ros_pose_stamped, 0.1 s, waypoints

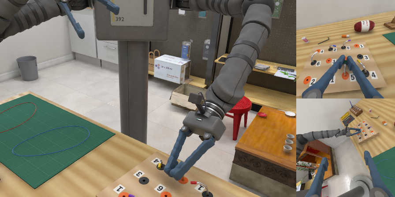R 417 -84 372, 39 70 -60, 60 -69 -41, 124. L 755 126 90, 61 -57 -54, -77 -59 -25, 5. Camera 1211 54 516, -89 2 -45, 1 100 2
right_pose: {position: {x: 0.4169, y: -0.0844, z: 0.3720}, orientation: {x: -0.862, y: -0.232, z: -0.315, w: 0.321}}
right_gripper: {position: 0.1240}
left_pose: {position: {x: 0.7548, y: 0.1261, z: 0.0899}, orientation: {x: 0.759, y: -0.441, z: 0.467, w: 0.107}}
left_gripper: {position: 0.0050}

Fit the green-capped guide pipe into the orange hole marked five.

left_pose: {position: {x: 0.7544, y: 0.1262, z: 0.0904}, orientation: {x: 0.759, y: -0.441, z: 0.467, w: 0.107}}
left_gripper: {position: 0.0200}
